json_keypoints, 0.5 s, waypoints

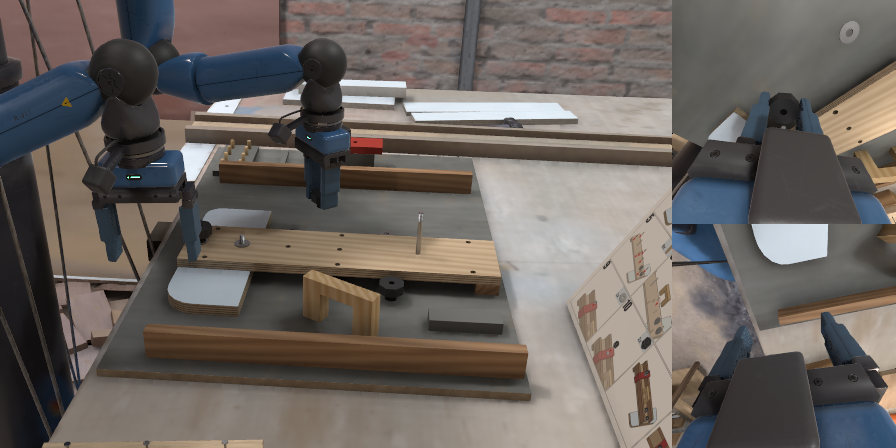R 321 -160 948, 6 2 -100, 95 31 6, 90. L 396 206 878, 0 1 -100, 81 -59 0, 37. Base. Camera 829 -845 1411, -32 83 -46, 93 37 2
{"right": {"points": [313.4, -161.8, 1067.3, 268.2, -177.0, 944.2, 372.9, -142.8, 950.9]}, "left": {"points": [395.8, 205.2, 998.0, 419.2, 189.1, 878.0, 373.2, 222.8, 878.1]}, "base": [0.0, 0.0, 0.000]}

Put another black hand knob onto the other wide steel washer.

{"right": {"points": [313.2, -162.0, 1067.4, 268.0, -177.2, 944.2, 372.7, -143.0, 951.0]}, "left": {"points": [337.9, 115.9, 1014.6, 360.8, 121.2, 894.6, 314.8, 110.0, 894.7]}, "base": [0.1, 0.1, 0.000]}
